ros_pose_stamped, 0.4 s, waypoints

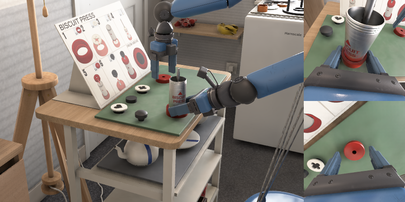R 570 -101 42, -1 0 -100, -54 -84 0, 78. L 464 161 34, 85 -26 -45, -30 -95 0, 66. Base. Camera 273 1286 579, 22 -88 -42, -97 -24 0
right_pose: {position: {x: 0.5705, y: -0.1012, z: 0.0424}, orientation: {x: 0.960, y: -0.281, z: -0.002, w: 0.002}}
right_gripper: {position: 0.0776}
left_pose: {position: {x: 0.4638, y: 0.1607, z: 0.0343}, orientation: {x: 0.843, y: -0.129, z: 0.517, w: 0.078}}
left_gripper: {position: 0.0659}
base: {forward: 0.0000, left: 0.0000, turn_left: 0.000}

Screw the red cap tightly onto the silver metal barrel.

right_pose: {position: {x: 0.5705, y: -0.1012, z: 0.0253}, orientation: {x: 0.960, y: -0.281, z: 0.001, w: -0.001}}
right_gripper: {position: 0.0496}
left_pose: {position: {x: 0.4640, y: 0.1606, z: 0.0342}, orientation: {x: 0.843, y: -0.129, z: 0.517, w: 0.077}}
left_gripper: {position: 0.0569}
base: {forward: 0.0000, left: -0.0001, turn_left: 0.000}
